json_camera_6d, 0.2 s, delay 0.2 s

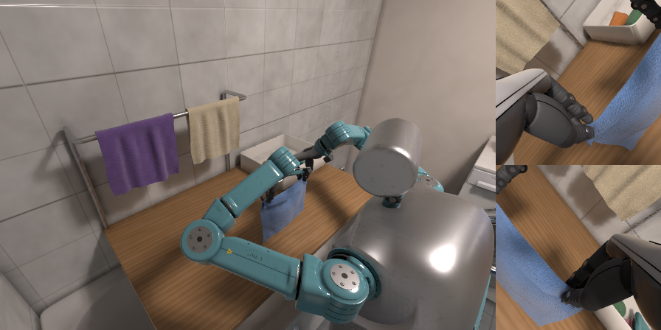R 203 45 941, 1 86 51, -83 -28 48, 2, tips 16 33 126, 20 50 125, 5 50 126. L 64 109 836, 2 85 52, 45 46 -77, 2, tips 15 -33 125, 23 -49 125, 4 -51 125. Base. Camera 762, -1 -86 -51
{"right": {"position": [0.203, 0.045, 0.941], "rotation": [-0.554, 0.429, -0.714, -0.833, -0.279, 0.478], "gripper": 0.002, "thumb": [0.016, 0.033, 0.126], "index": [0.020, 0.050, 0.125], "middle": [0.005, 0.050, 0.126]}, "left": {"position": [0.064, 0.109, 0.836], "rotation": [0.895, -0.247, 0.371, 0.446, 0.457, -0.770], "gripper": 0.002, "thumb": [0.015, -0.033, 0.125], "index": [0.023, -0.049, 0.125], "middle": [0.004, -0.051, 0.125]}, "base": [0.000, 0.000, 0.000]}

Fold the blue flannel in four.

{"right": {"position": [0.199, 0.052, 0.952], "rotation": [-0.554, 0.420, -0.719, -0.833, -0.259, 0.490], "gripper": 0.000, "thumb": [0.017, 0.049, 0.121], "index": [0.020, 0.045, 0.123], "middle": [0.005, 0.044, 0.123]}, "left": {"position": [0.059, 0.117, 0.846], "rotation": [0.895, -0.248, 0.371, 0.445, 0.434, -0.783], "gripper": 0.000, "thumb": [0.016, -0.046, 0.121], "index": [0.021, -0.040, 0.122], "middle": [0.004, -0.048, 0.123]}, "base": [0.000, 0.000, 0.000]}
